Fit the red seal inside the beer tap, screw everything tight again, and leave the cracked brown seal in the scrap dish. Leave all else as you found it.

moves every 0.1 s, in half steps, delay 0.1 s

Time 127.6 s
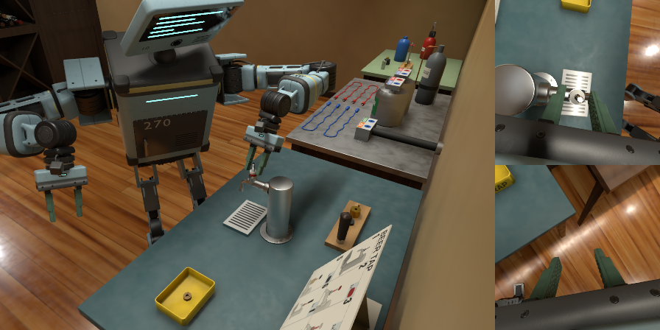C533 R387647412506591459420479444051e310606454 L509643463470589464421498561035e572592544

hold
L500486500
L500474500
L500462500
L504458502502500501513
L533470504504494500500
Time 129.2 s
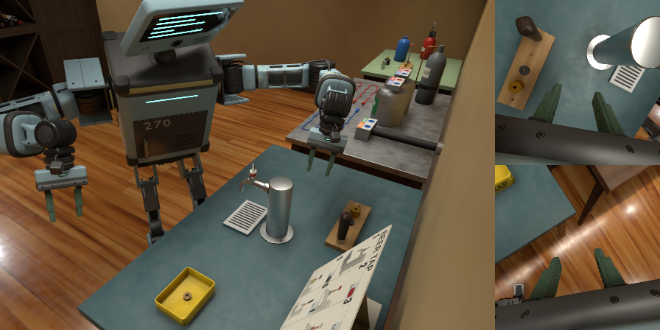C533 R387647412506591459420479444051e310607454 L564646467485597483405491529048e573593553

L611566506515476491500e498510466
L605576505514476489500e496514459
L592588506514476489500e494522454
L569588502511480490500
L545582502510484491500
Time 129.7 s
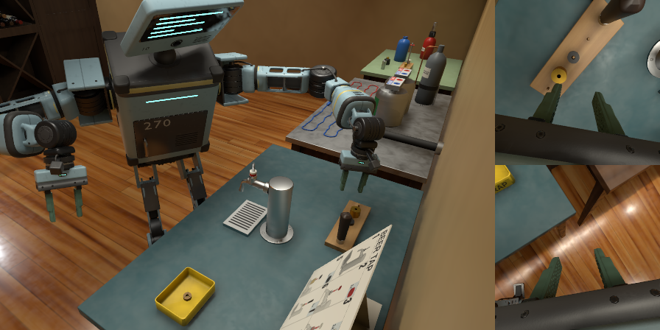C533 R387647412506591459420479444051e310607454 L593665469495600496400495507048e572597543

L522564501505490494500
L508540497502496496500
L501518498
hold
hold
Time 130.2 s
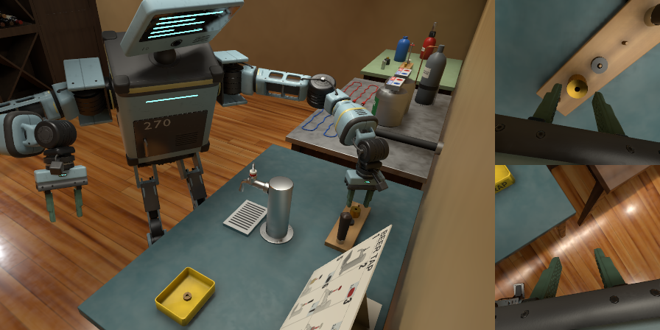C533 R387647412506591459420479444051e310607454 L600680469499600500400499498048e570603537

L500500500
L500502500
L502510501
L502520501498500499500
L503530499
L501534498
